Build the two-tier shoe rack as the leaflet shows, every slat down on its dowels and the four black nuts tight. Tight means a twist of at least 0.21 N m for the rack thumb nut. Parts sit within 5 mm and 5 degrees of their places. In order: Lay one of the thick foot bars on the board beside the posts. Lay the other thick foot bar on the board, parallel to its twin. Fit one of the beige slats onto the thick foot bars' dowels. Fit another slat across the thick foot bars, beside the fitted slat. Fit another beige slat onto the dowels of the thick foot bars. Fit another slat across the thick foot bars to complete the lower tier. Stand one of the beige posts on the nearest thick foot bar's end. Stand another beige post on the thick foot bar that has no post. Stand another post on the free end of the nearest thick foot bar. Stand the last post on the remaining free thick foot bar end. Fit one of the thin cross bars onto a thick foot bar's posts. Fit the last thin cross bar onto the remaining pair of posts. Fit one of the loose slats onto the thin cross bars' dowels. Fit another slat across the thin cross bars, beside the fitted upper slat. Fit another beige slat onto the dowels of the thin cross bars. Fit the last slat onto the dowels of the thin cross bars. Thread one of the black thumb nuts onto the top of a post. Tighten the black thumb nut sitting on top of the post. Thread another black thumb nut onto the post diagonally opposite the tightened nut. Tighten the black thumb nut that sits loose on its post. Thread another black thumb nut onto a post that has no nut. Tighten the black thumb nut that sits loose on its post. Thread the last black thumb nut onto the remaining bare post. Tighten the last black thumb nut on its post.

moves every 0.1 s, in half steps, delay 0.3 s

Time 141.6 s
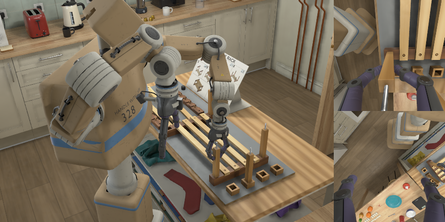C532 R497653471500600500529500596126t500426646i500574647e458584432 L542745562496600498588505548019t500516645i500481647e541645608

Li500499500
L501498492t500500501
L507500481
L521496469500490500500
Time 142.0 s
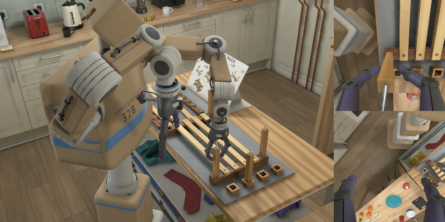C532 R497653471500600500529500596126t500426646i500574647e458584432 L542745562496600498588505548033t500525645i500475646e541645608

L536486460500476500500
L544472467503456499500
L545462486503440499500
L544458501503430499500
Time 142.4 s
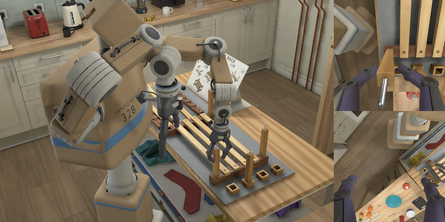C532 R497653471500600500529500596126t500426646i500574647e458584432 L544745559496600498587505550034t500526646i500474646e541646605

L542458506503428499500
L542456506503428497500e502478488
L545456505503428497500e502468482
L545456503503428499500e500462477
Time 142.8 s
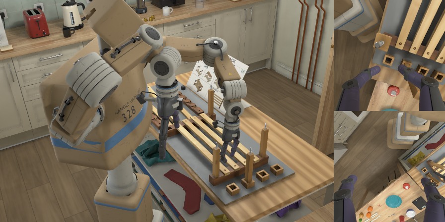C532 R497653471500600500529500596126t500426646i500574647e458584432 L554738554496600498560504580034t500526646i500474646e541644601

L544458503503428499500e499470474
L543464505503428499500e499486474
L540474506503430499500e496494469
L534486506501440498500e497498473
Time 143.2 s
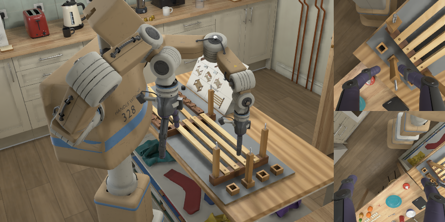C532 R497653471500600500529500596126t500426646i500574647e458584432 L564730555498600499511501599034t500526646i500474646e541638599

L524496504501458496500
L512500502501476498500
hold
hold
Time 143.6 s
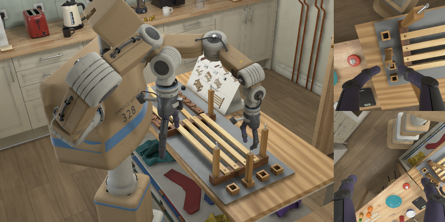C532 R497653471500600500529500596126t500426646i500574647e458584432 L573725556499600500462500593034t500526646i500474646e540635594

hold
hold
hold
L497510503
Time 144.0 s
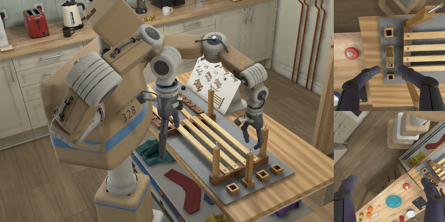C532 R497653471500600500529500596126t500426646i500574647e458584432 L575725556500600500453500588034t500526646i500474646e540636592

L497522503
L495530502
L496528501
L495530502
L497530501
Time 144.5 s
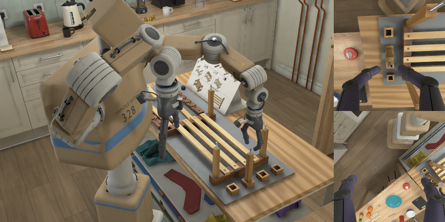C532 R497653471500600500529500596126t500426646i500574647e458584432 L575727556499600500453500588034t500526646i500474646e540638592

L497530503
L497530503
L495530502
L496530501
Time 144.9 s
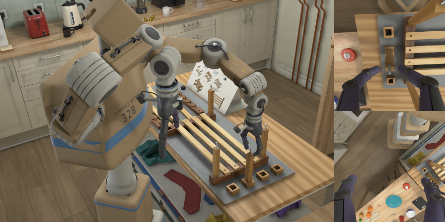C532 R497653471500600500529500596126t500426646i500574647e458584432 L575734556499600500453500588034t500526646i500474646e539642591

L496530501
L497530503
L497528503
L497524501
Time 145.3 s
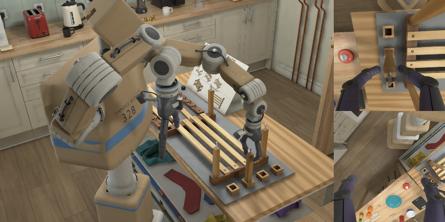C532 R497653471500600500529500596126t500426646i500574647e458584432 L575741556499600500453500588034t500526646i500474646e539647589

L495514502
hold
L495498502
hold
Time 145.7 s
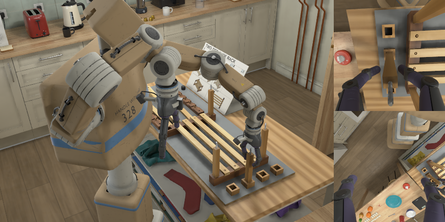C532 R497653471500600500529500596126t500426646i500574647e458584432 L575748556499600500453500588034t500526646i500474646e537652586

Lt500494500i500504501
hold
Lt500494499i500504500
Lt500494500i500506500
Lt500495500i500506500
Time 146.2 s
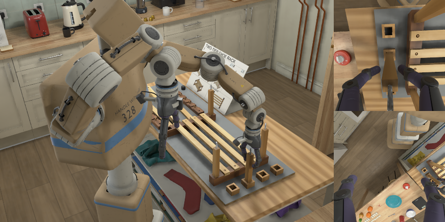C532 R497653471500600500529500596126t500426646i500574647e458584432 L575749556500600500453500588034t500525646i500474646e537652586

Lt500495500i500505500
Lt500494498i500509497
Lt500482491i500527487
Lt500472483i500541474
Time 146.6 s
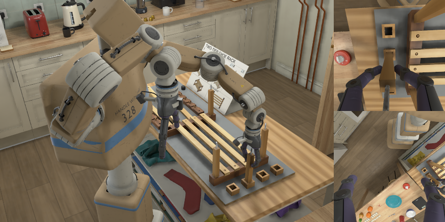C532 R497653471500600500529500596126t500426646i500574647e458584432 L575749556500600500453500588020t500517646i500480647e537652586

Lt500469481i500545470
L495494502i500545470
L495484502
L495468502
L495446502
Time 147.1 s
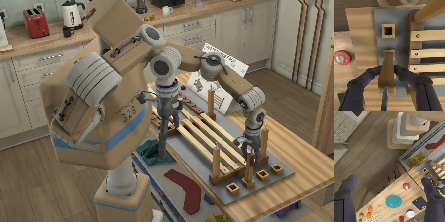C532 R497653471500600500529500596126t500426646i500574647e458584432 L575749556500600500453500588015t500514645i500482646e537653586

L492426506
L471424517e517444548
L447430530500502500500
Re506500502 L427446544500504500500e507454583
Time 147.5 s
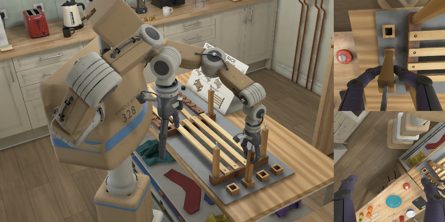C532 R497653471500600500529500596126t500426646i500574647e458584432 L575743556500600500453500588015t500513645i500482646e538648589

L414462550499504502500e499462580
L405472551501504504500e495470573
L408476550501506504500e491474561
L408480550501506503500e489472555
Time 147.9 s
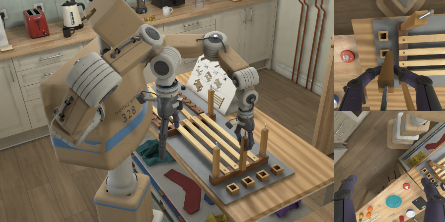C532 R497653471500600500529500596126t500426646i500574647e458584432 L567729561501600500454501589014t500513645i500482646e541637604

L408488550501504503500e488484551
L413514548501504504500e491512543
L423538543501504504500e494532530
L443544531e497534514
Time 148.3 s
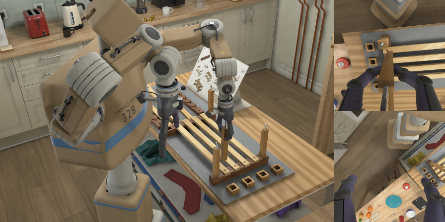C532 R497653471500600500529500596126t500426646i500574647e458584432 L548724572501600500458501591014t500513645i500482646e539630619

L464534519501502503500e500522506
L480516508e500512500
hold
hold
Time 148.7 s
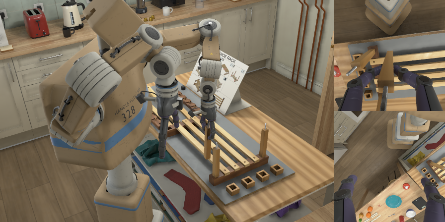C532 R497653472500600500529500596126t500426646i500574647e458584432 L533730580500600500460500592014t500513645i500482646e538635626

hold
hold
hold
hold
hold
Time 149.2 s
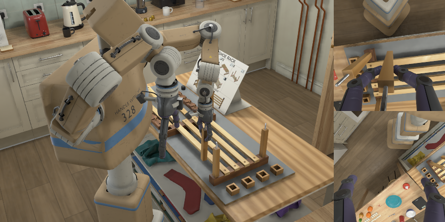C532 R497653471500600500529500596126t500426646i500574647e458584432 L531733581499600500460499592014t500513645i500482646e538636627

B499501500
B495506501
B489512503
B482519504
L495498507 B477525505
B472530506
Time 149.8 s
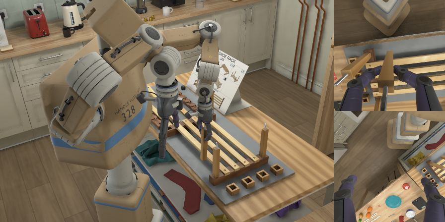C532 R496653472500600500529500596126t500426646i500574647e458584434 L530733583499600501460499592014t500513645i500482646e537636628

B468534507
B465537508
B462540509
B461542509
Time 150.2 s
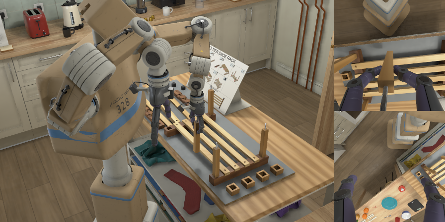C532 R490653488500600500527500596126t500426646i500574647e453584446 L522733598499600500459499591014t500513645i500482646e530636642

B460543509
B461541508
B463539508
B466536508
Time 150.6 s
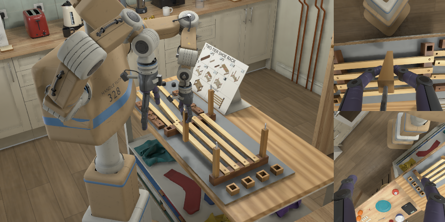C532 R481653510500600500525500597126t500426646i500574647e445584466 L510733621499600500457499590014t500513645i500482646e517636663

B471532507
B475528505
B480522504
B485515503
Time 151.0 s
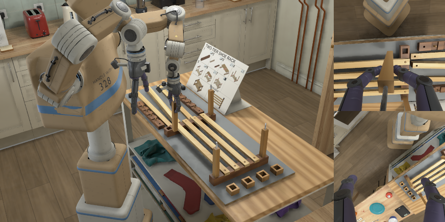C532 R471653531500600500522500597126t500426646i500574647e437584487 L498733642499600500454500589014t500513645i500482646e504636685

L497496497501500498500 B492508502
hold
Lt500471483i500546469
hold
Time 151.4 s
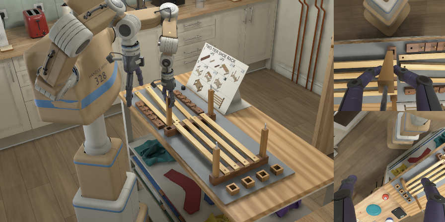C532 R467653541500600500521500598126t500426646i500574647e432584498 L492733653499600500453500588014t500513645i500482646e496636697

hold
hold
hold
hold
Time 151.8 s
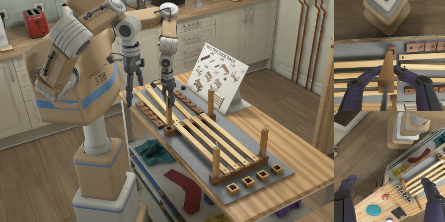C532 R467653541499600500521500598126t500426646i500574647e431584499 L492733653499600500453499588014t500513645i500482646e496636698

hold
hold
L498498504499500502500
L501500507496500505500
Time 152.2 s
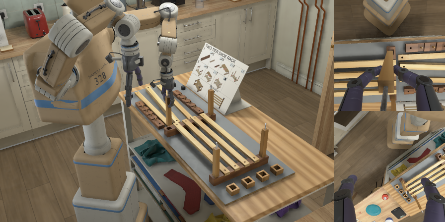C532 R466653541500600500521500598126t500426646i500574647e431584499 L492733653499600500453500588014t500513645i500482646e496636699

L504502511495500506500
L504502511495502506500
L504500511496502505500
L504500511496500505500
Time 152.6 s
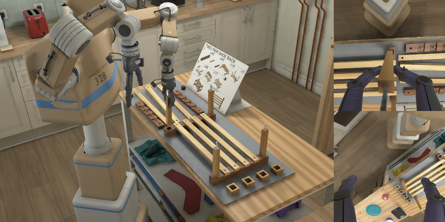C532 R467653541500600500521500598126t500426646i500574647e431584499 L493733654497600498453500588014t500513645i500482646e495636700

L502504505497500503500
L497506501
L496508498
L498508499
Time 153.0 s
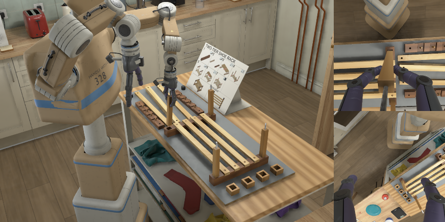C532 R467653541500600500521500598126t500426646i500574647e431584499 L494734656493600495454501589014t500513645i500482646e493637705

L498508499500500500500
L498506499
L496508498
L496508500
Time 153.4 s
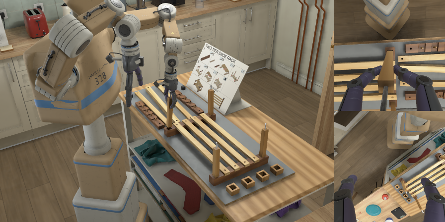C532 R467653541500600500521500598126t500426646i500574647e431584499 L494736656493600495454501589014t500513645i500482646e493639705

L497506501
L498504499
L496504498
L496506498
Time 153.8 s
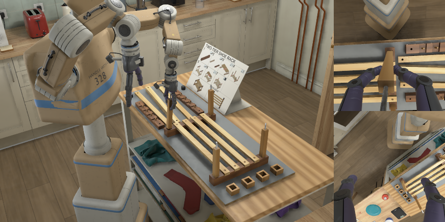C532 R467653541500600500521500598126t500426646i500574647e431584499 L494739656493600495454501589014t500513645i500482646e493640705

L498506499
L498504499
L498504499
L497508501
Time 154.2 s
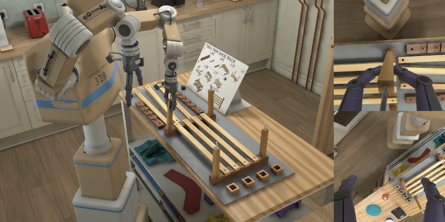C532 R467653541500600500521500598126t500426646i500574647e431584499 L494740656493600495454501589014t500513645i500482646e493641704

L497510501
L497510501
L498496499
L497496501t500472484
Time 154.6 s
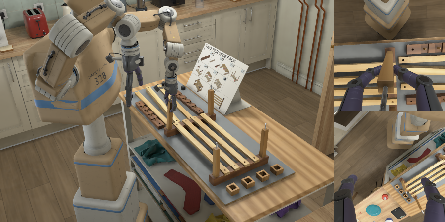C532 R467653541500600500521500598126t500426646i500574647e431584499 L494742656493600495454501589014t500513645i500482646e493642704

hold
hold
hold
hold
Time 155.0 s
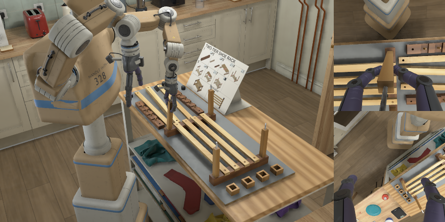C532 R467653541500600500521500598126t500426646i500574647e431584499 L494742656493600495454501589014t500513645i500482646e493643704

L496490498
L498482499
L498476499
L498476499
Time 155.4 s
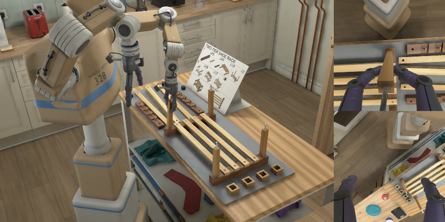C532 R467653541500600500521500598126t500426646i500574647e431584499 L494742656493600495454501589014t500513645i500482646e493643704

L498478499499500502500
L498480499498500504500
L497488501498500504500
L497494501
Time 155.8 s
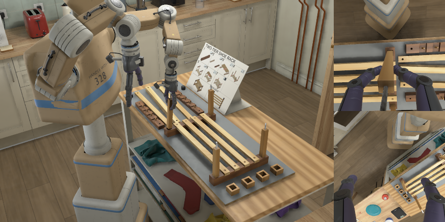C532 R467653541500600500521500598126t500426646i500574647e431584499 L494738656493600495454501589014t500513645i500482646e493641705

hold
hold
L496500498
L498504499
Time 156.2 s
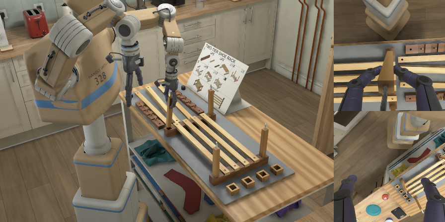C532 R467653541500600500521500598126t500426646i500574647e431584499 L494736656491599494454501589014t500513645i500482646e492639706

L498508499
L498510499
L497508501501500498500
L497506501
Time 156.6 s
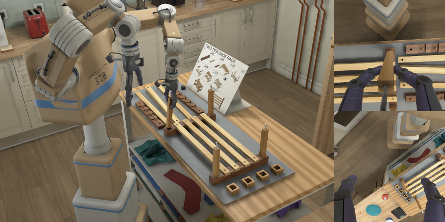C532 R467653541500600500521500598126t500426646i500574647e431584499 L494737656491599494454501589014t500513645i500482646e492640706

L496506498
L496506498
L498504499
L498504499
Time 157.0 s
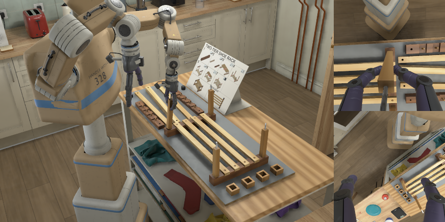C532 R467653541500600500521500598126t500426646i500574647e431584499 L494739656491599494454501589014t500513645i500482646e493641705

L498506499i500546468
L496506498
L496506498
L497508501
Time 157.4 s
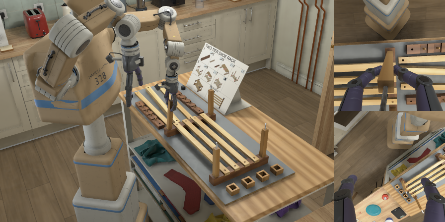C532 R467653541500600500521500598126t500426646i500574647e431584499 L494741656491599494454501589014t500513645i500482646e493642705

L497512501
L498496499
Lt500470482i500545471
L498498499
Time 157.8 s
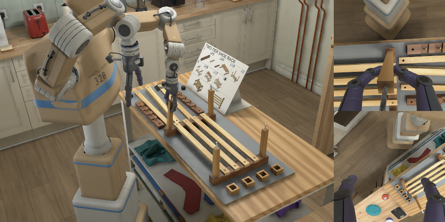C532 R466653541500600500521500598126t500426646i500574647e431584499 L494742656492599494454501589014t500513645i500482646e493643705

hold
hold
hold
L497490501
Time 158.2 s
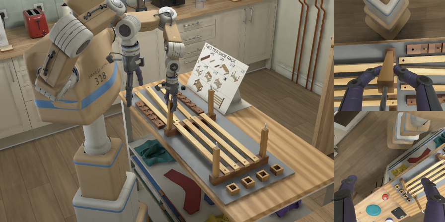C532 R467653541500600500521500598126t500426646i500574647e431584499 L495742656491599494454501589014t500513645i500482646e493643704

L497484501
L498478499
L499476497
L498478499499500502500
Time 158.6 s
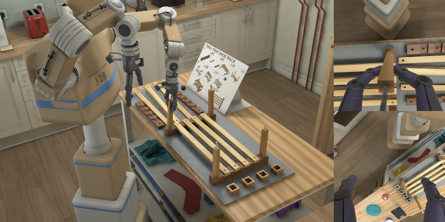C532 R467653541500600500521500598126t500426646i500574647e431584499 L494741656491599494454501589014t500513645i500482646e493643705

L497482501498500505500
L498488499
L498492499
hold
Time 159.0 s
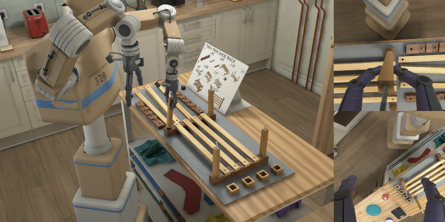C532 R467653541500600500521500598126t500426646i500574647e431584499 L494737656490599494454501589014t500513645i500482646e492641706

hold
L498498499
L500502500
L500506500503500499500
L498508499
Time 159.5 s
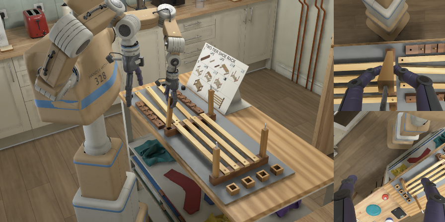C532 R467653541500600500521500598126t500426646i500574647e431584499 L494736656489599493454501589014t500513645i500482646e492640706

L498508499
L498508499
L496508500
L496508500
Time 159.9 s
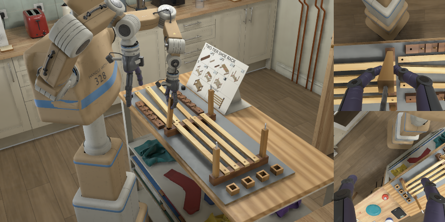C532 R467653541500600500521500598126t500426646i500574647e431584499 L495738656489599494454500589014t500513645i500482646e493641705

L498506499
L498504499
L498504499
L496506498
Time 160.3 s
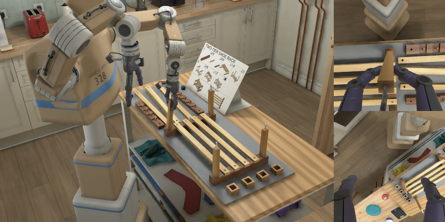C532 R467653541500600500521500598126t500426646i500574647e431584499 L495740656489599494454500589014t500513645i500482646e493642705

L496508498
L498508499
L497510501
L497510501
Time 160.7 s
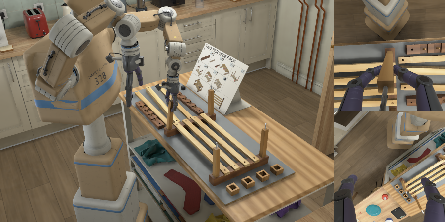C532 R467653541500600500521500598126t500426646i500574647e431584499 L495741656489599494454500589014t500513645i500482646e493643705

L499496502
L501496503
hold
hold
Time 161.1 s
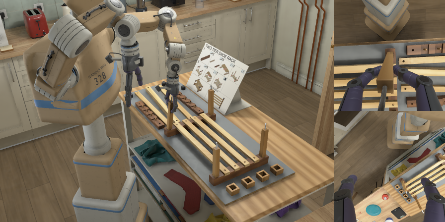C532 R466653541500600500521500598126t500426646i500574647e431584499 L494743656489599494454501589014t500513644i500482646e493644704

hold
hold
L499500502
L499502502
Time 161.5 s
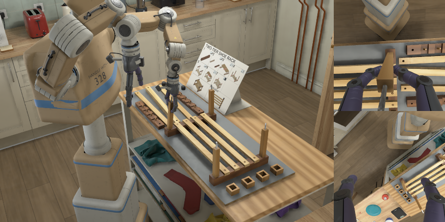C532 R467653541500600500521500598126t500426646i500574647e431584499 L495742656489599494454500589014t500513644i500482646e493644704

L499504502
L497508501
L497510501
L497512501
L497516501
L499498502
